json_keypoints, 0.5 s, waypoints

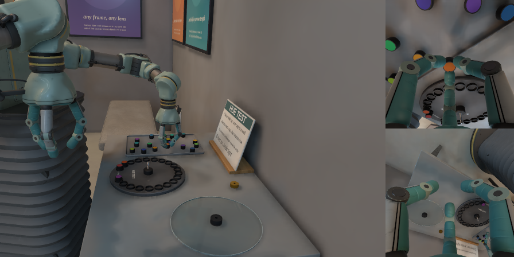R 361 -321 254, 0 0 -100, -30 95 0, 39, tips 0 -28 147, 24 14 147, -24 14 147. L 496 224 50, 0 0 -100, 98 18 0, 16, tips 0 15 146, 14 -8 146, -15 -9 146. Base. Camera 676 -838 491, -7 94 -33, 99 9 5
{"right": {"points": [361.2, -320.9, 374.1, 369.6, -349.0, 254.0, 351.9, -292.3, 254.2], "thumb": [0.0, -27.8, 146.5], "index": [24.0, 13.7, 146.7], "middle": [-24.0, 13.8, 146.7]}, "left": {"points": [495.5, 224.4, 169.8, 513.3, 227.1, 49.8, 478.2, 220.6, 49.8], "thumb": [0.0, 14.8, 145.8], "index": [13.5, -7.9, 145.8], "middle": [-14.8, -8.7, 145.5]}, "base": [0.0, 0.0, 0.000]}

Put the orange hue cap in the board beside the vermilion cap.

{"right": {"points": [361.1, -321.0, 374.5, 369.5, -349.2, 254.4, 351.7, -292.3, 254.6], "index": [24.3, 13.9, 146.8], "middle": [-24.3, 13.9, 146.8]}, "left": {"points": [424.7, 145.5, 184.2, 433.4, 151.3, 64.2, 415.9, 139.5, 64.2], "thumb": [0.0, 5.1, 141.2], "index": [0.8, -0.6, 138.8], "middle": [-2.7, -1.9, 139.3]}, "base": [0.0, -0.4, -0.001]}
